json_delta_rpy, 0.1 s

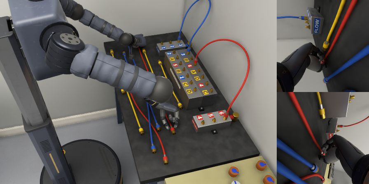R 461 -287 863, -13 -67 -73, 98 -19 0, 9, tips 15 30 124, 15 64 126, 6 43 74, -10 40 66, -21 39 60. L 577 362 863, 11 67 -73, -99 16 0, 10, tips 15 -29 124, 15 -64 125, 6 -43 74, -10 -40 66, -21 -39 59. Base. Camera 8 -914 1888, 28 63 -72, 91 -41 0

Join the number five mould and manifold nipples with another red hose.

{"right": {"grip": 0.08, "thumb": {"thumb_x": -0.1, "thumb_y": 2.5, "thumb_z": 0.0}, "index": {"index_x": 0.7, "index_y": -2.1, "index_z": -0.2}}, "left": {"grip": 0.09, "thumb": {"thumb_x": -0.1, "thumb_y": -2.8, "thumb_z": -0.3}, "index": {"index_x": 0.6, "index_y": 2.2, "index_z": -0.2}}}
